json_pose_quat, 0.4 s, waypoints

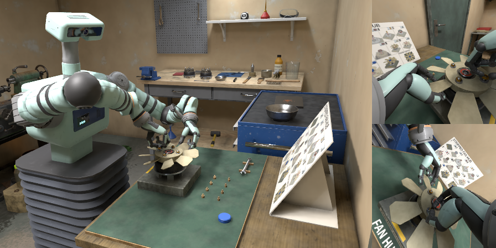R 395 0 140, 0 1 -100, 96 28 0, 0, tips 15 30 90, 15 48 92, 6 37 53. L 463 74 120, -26 -59 -76, -92 40 0, 20, tips 13 -16 105, 13 -61 106, 5 -36 63. Base. Camera 885 -912 583, -37 87 -32, 93 37 -4
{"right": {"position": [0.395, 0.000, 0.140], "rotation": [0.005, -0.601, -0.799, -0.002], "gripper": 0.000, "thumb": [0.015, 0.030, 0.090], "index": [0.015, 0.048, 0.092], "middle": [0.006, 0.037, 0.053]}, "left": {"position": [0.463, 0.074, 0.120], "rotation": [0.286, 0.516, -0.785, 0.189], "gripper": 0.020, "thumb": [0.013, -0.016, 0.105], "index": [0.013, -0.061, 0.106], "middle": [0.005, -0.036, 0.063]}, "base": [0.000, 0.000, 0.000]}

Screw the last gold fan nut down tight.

{"right": {"rotation": [-0.002, -0.713, -0.701, -0.003], "thumb": [0.016, 0.036, 0.087], "index": [0.016, 0.042, 0.089]}, "left": {"position": [0.463, 0.075, 0.120], "rotation": [0.286, 0.515, -0.786, 0.186], "gripper": 0.004, "thumb": [0.013, -0.019, 0.104], "index": [0.013, -0.058, 0.105]}}
